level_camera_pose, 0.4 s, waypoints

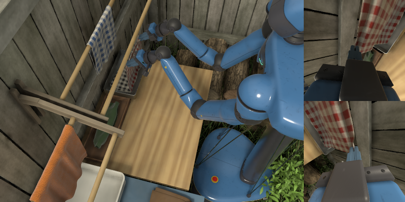R -113 1159 1146, -79 57 23, -55 -82 16, 2. L -172 1158 960, -79 57 23, 55 82 -16, 2. Base. Camera 1423, -4 85 53, 100 5 0
R472790537421557523445418516002 L457790490421557523555582484002 B500500500

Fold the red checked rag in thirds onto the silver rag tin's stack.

R468792538421557523445418516002 L453791491421557523555582484000
